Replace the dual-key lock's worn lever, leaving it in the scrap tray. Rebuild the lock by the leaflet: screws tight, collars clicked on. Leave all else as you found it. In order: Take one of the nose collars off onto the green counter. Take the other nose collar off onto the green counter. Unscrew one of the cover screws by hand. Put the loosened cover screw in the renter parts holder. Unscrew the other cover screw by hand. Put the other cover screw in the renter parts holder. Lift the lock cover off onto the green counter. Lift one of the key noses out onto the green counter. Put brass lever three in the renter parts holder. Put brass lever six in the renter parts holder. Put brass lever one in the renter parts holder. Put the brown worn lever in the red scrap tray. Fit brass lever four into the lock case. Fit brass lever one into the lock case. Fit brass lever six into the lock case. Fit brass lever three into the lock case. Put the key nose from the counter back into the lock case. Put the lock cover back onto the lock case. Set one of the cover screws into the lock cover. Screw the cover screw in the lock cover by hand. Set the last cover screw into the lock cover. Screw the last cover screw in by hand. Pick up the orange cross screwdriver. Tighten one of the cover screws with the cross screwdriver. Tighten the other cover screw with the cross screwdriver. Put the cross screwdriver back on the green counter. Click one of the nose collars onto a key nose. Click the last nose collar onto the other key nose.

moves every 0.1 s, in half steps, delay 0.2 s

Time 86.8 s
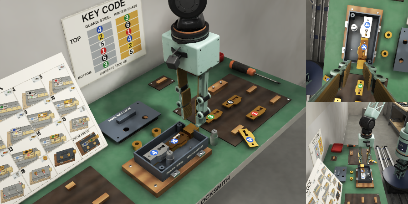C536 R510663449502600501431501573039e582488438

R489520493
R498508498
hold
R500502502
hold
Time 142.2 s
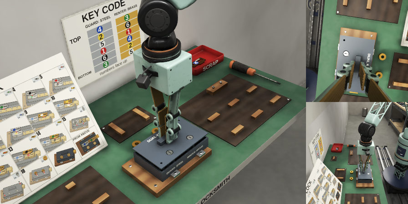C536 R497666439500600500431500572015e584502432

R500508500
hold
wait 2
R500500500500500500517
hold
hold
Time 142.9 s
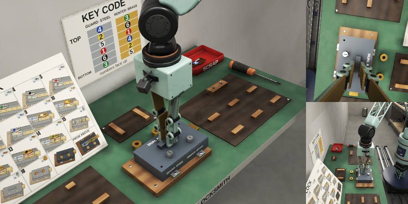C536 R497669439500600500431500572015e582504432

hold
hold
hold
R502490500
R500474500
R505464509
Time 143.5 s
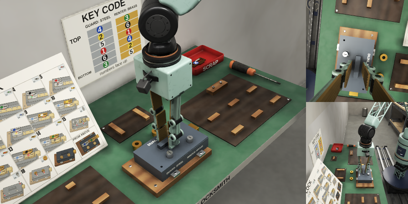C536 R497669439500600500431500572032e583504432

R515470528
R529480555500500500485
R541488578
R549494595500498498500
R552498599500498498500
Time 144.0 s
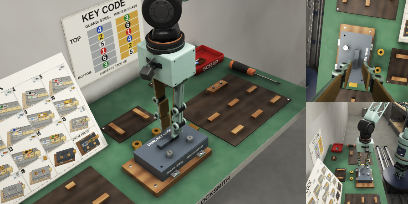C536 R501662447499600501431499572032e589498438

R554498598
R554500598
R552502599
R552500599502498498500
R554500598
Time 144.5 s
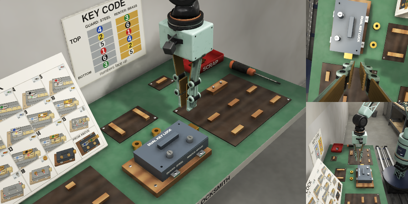C536 R515662472499600499430500572017e597494453

R552500599
R552500599
R551502597
R549516591504498500500
R544536582
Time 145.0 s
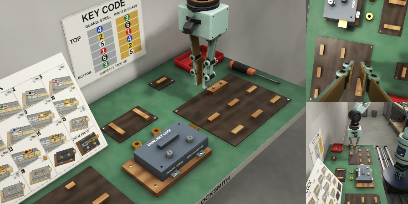C536 R529662498500600499430501571017e604492468

R531552561
R516560534
R508552513
R502530502
R500510500
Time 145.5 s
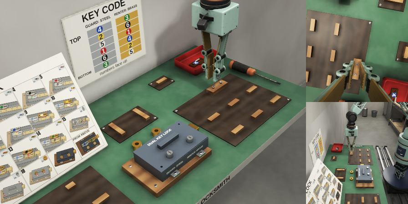C536 R537673514499600499429500570017e603498479

hold
hold
hold
R500512500
R500524500
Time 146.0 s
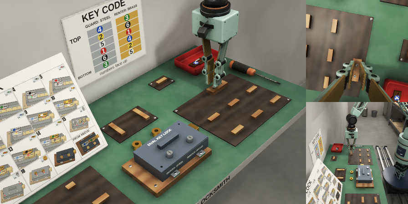C536 R537675515500600500429500570017e602499479

R500522500
R502512500
hold
hold
hold
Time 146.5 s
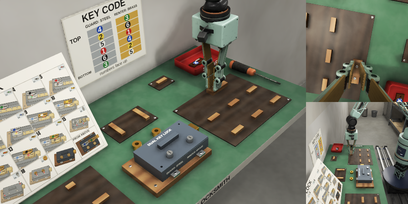C536 R537679515500600501429500570017e600501480

R498498500500500500483
hold
R500500500
hold
hold
hold
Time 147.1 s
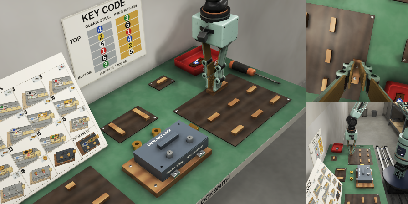C536 R537679515500600501429500570017e600501480

hold
hold
R500492500
R500478500
R500456496
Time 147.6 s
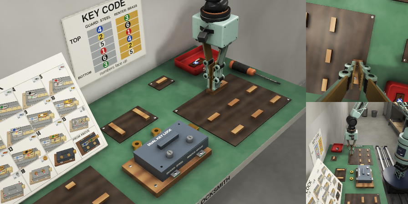C536 R537679515500600500429500570007e600501480

R497436492500502498500
R489426477500508498500
R479428456498514498500
R468448431500522498500
R460472412500530498500
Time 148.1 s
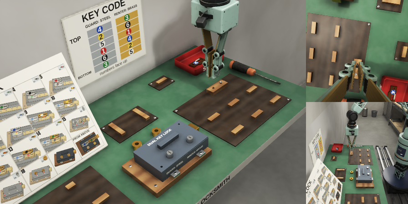C536 R536665512500600501432499573007e606494475

R452492399498534500500
R452500397498534500500
R452500397496534500500
R452500397496536502500
R452502397496536502500
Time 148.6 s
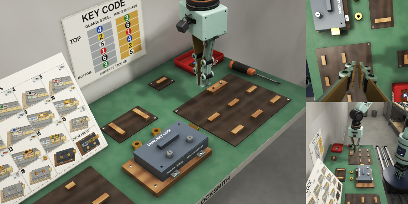C536 R523659485501600502458499591007e601491457

R452502397496534502500
R452502397498534502500
R454500397498534502500
R454500395496536502500
R452500397496536500500
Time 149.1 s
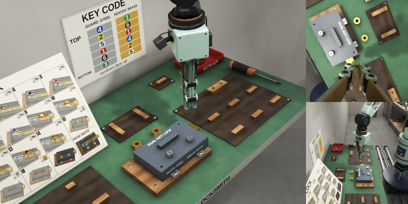C536 R512659461501600502486498599007e596493445

R452502397496534500500
R452502397496534502500
R452504399498534502500
R452506401498534502500
R460516414498530502500
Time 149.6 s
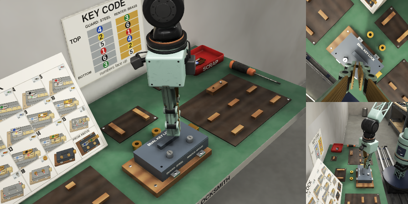C536 R498659431501600501522499598007e587499427

R473530439496520502500
R484530466496512502500
R493520489
R500508498
hold
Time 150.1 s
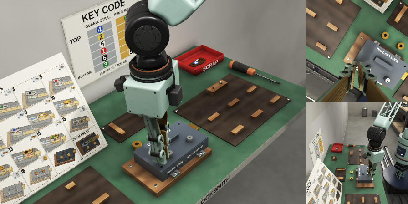C536 R492665416501600501538499592007e581505419

hold
hold
R500502502
R500506502
R500512502
R500516500
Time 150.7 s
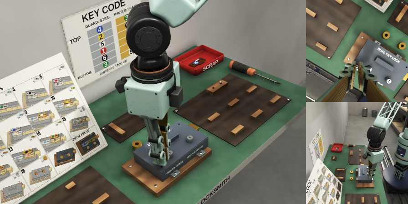C536 R492666417501600500538500592007e581505419

R500520500
R500518500
R500512500
hold
hold
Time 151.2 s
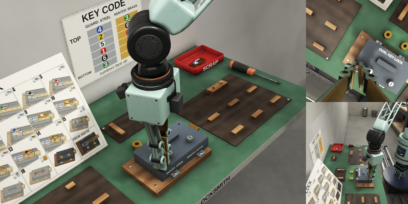C536 R492670417501600500538500592007e580507419

R500502500500534500500
R500502500500568500500
R500502500500570500510
R500502500500538500505
hold
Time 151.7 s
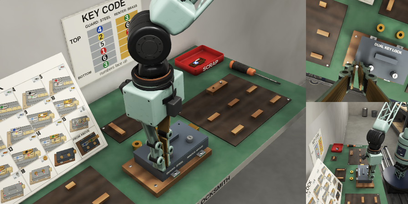C536 R492670417501600500564500577007e580507419

R500502500500500500500
R502498498
R511498489
R516500486
R518500496
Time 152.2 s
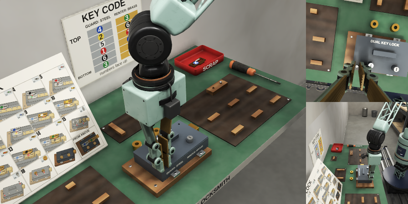C536 R492670416500600500572500570012e580507419

R506500513
R485500530
R470500534
R468500516
R483500490
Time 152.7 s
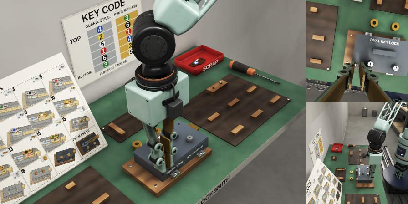C536 R491670418500600499571500570013e579507421

R508500467
R528498467
R532498484
R517498510
R490500535
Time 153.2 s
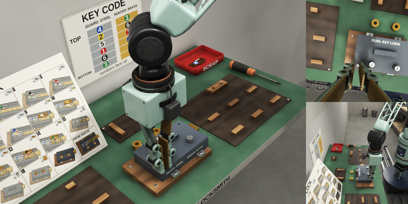C536 R494670414500600501572499570012e581506418

R470502536
R468502516
R482502488
R510502465
R528502465
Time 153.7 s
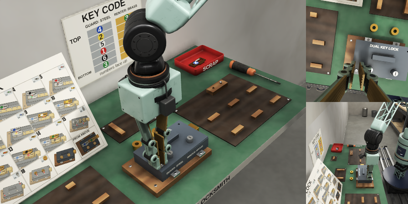C536 R489670418501600500572499570014e578509421

R532502484
R518502512
R492500535
R470500536
R468502516
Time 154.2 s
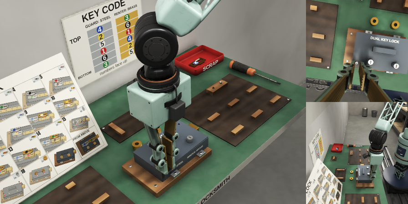C536 R493670416500600500571500570014e581506419

R482502488
R508502465
R528500465
R532500484
R518502512
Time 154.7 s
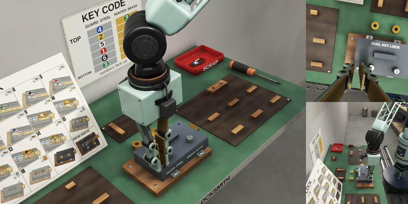C536 R491670416501600500572499570014e578508420

R490500535
R470500536
R468500516
R482502486
R508502465
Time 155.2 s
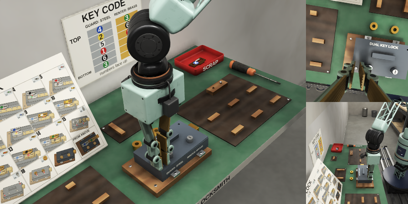C536 R490670419500600500571500570013e579507420

R528500467
R532500484
R519500512
R490500535
R470500536
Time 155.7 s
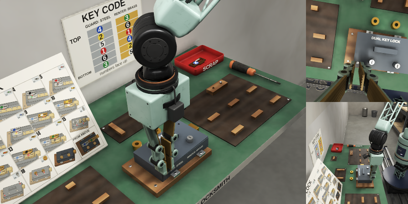C536 R494670415500600500571500570014e581505418

R468502516
R482502488
R508500465
R528500465
R532500482
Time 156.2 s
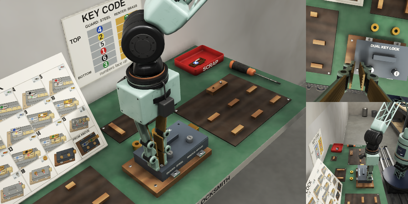C536 R490670417501600500572499570014e578508420

R519500512
R492500533
R472500537
R474502523
R488502501
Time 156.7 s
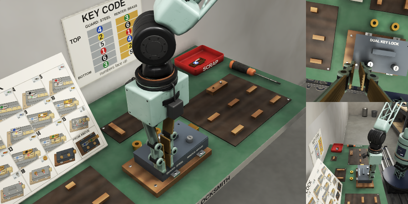C536 R491670418500600500571500570013e580507420

R505500487
R512500482
R511500489
hold
hold
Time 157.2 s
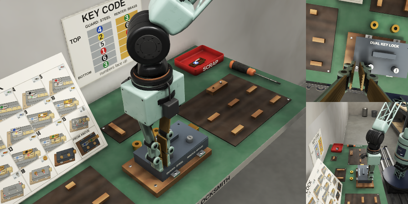C536 R492670417500600500572500570012e580507420

R498492500
R500482504
R508468517500506500500
R516462534500512500505
R531468561500522500500
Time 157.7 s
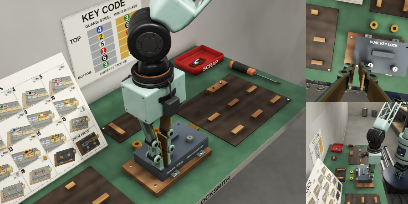C536 R492667418500600500573500569012e581505420

R542482584500530500500
R547494597500532500500
R550496599500534498500
R549500597500534498500
R549500597502534498500
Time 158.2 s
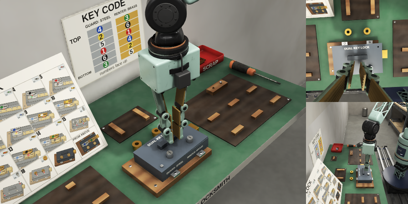C536 R502662436499600500586501551017e588498429

R549500597502532498500
R549500597502532498500
R550500599502534498500
R549500597502534498500
R547500597504534498500
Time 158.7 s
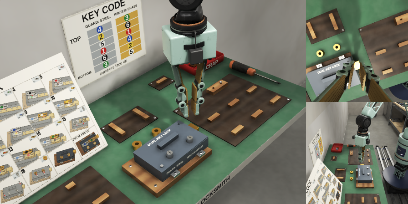C536 R516662465499600498598501519017e597493448

R547500597504534498500
R547500597502534498500
R549500597502532498500
R549500597504532498500
R549500597504534498500
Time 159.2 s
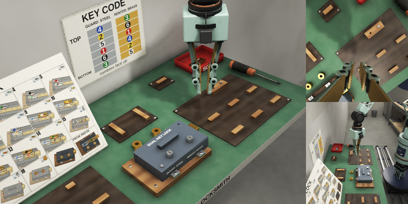C536 R529662490499600498599500488017e604491462

R547502597502534498500
R547508595502532498500
R542526586504530498500
R534544571504524500500
R521556544504516500500
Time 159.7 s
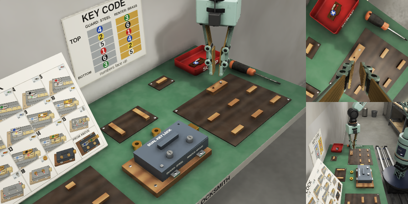C536 R540663513500600498592500462017e609491474

R510558521
R501540506
R500520500
R500502498502500500500
hold
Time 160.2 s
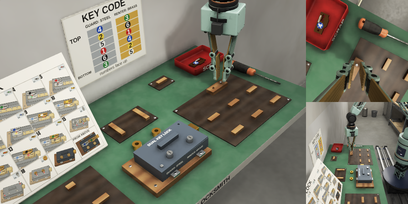C536 R544675521500600499588500453017e606498483

R500500500
hold
R500502500500502500500
R500502500500508500500
R500504500500514500500
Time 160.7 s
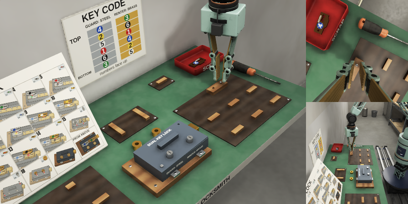C536 R544675521500600499588500453017e606498483

R500506500500520500500
R500508500500522500500
R498512500500514500500
R500516500
R500514500
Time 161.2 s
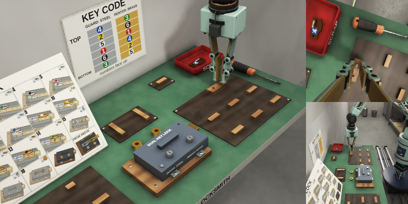C536 R544677521500600499580500440017e605498484

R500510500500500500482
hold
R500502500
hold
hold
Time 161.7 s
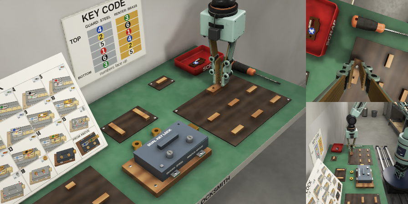C536 R544679521500600499579500439008e604500485

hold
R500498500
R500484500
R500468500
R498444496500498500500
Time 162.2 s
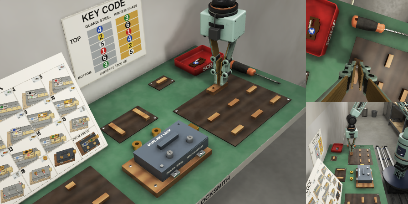C536 R544678521500600499580500439007e604499484

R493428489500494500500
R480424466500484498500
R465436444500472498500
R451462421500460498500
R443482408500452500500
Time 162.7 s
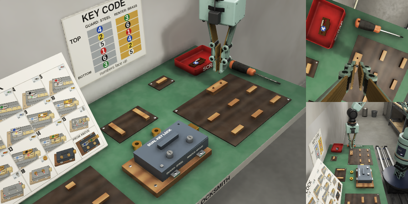C536 R540662515500600500586500449008e610490475

R438498400498448500500
R438500400498448500500
R438500402496448500500
R440500400496448500500
R438502398496448502500
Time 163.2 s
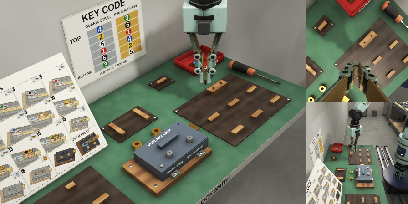C536 R525659490501600501600499492007e602491460

R438502400496448502500
R440506402496448502500
R443510406496450502500
R455522427496462502500
R470532453498476502500
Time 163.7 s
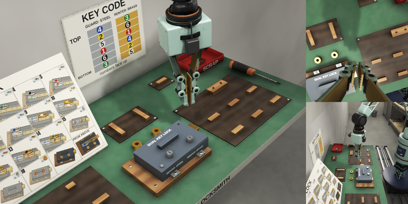C536 R509660464501600501592499539007e593495446

R485528478496488502500
R495514493
hold
hold
hold
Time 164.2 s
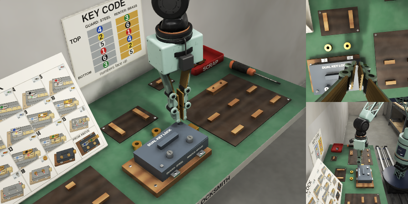C536 R505665458500600500587500549007e589499443

hold
R500504500
R500508500
R500514502
R500518502
R500520500
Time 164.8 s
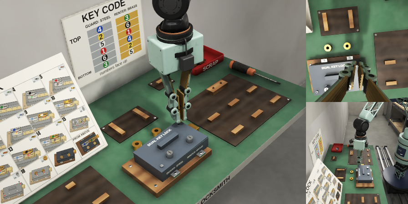C536 R505666458500600500587500549007e589499443

R500522500
R500524500
hold
hold
R500516500
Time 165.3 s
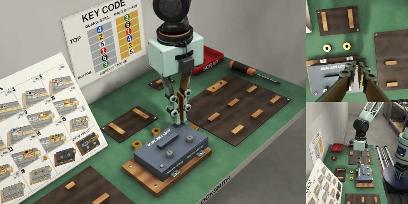C536 R505667458500600500587500549007e588500444

R500504500
R500498502
R502500500
R502502498
R500504498
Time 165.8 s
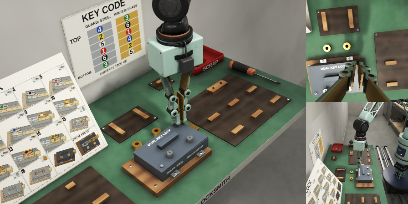C536 R505667458500600500587500549007e588500444

R498504498
R496504498
R496504500
R496504502
R498504504
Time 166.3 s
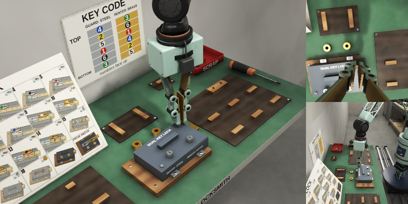C536 R505667458501600500587500549007e588500443

R502502500
hold
R502502500
R500506500500500500500
R500508500500500502500
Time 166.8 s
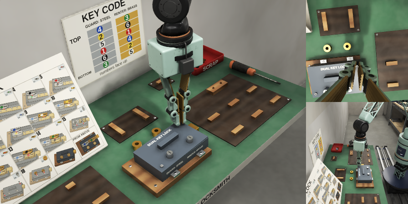C536 R505668458500600499587500549007e587500443

hold
R500508500500500502500
R500506500
hold
R498504500500500500500
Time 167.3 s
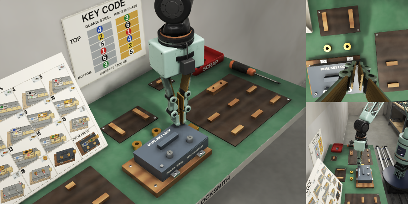C536 R505668458498600499587502549007e588500444

R498506500500500502500
R500504500
hold
R500506502
R502506500
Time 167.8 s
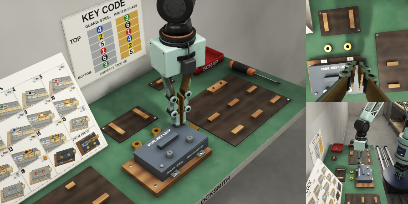C536 R505668458497600499587503549007e589499444

hold
R502504498
R500504498
hold
R498506498
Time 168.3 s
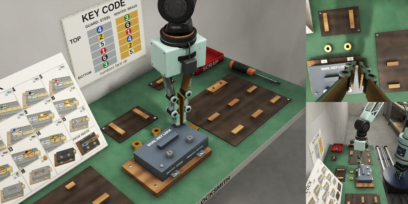C536 R505668458497600499587503549007e589499444

R496506500
R496506502
R498504504
hold
R502506504
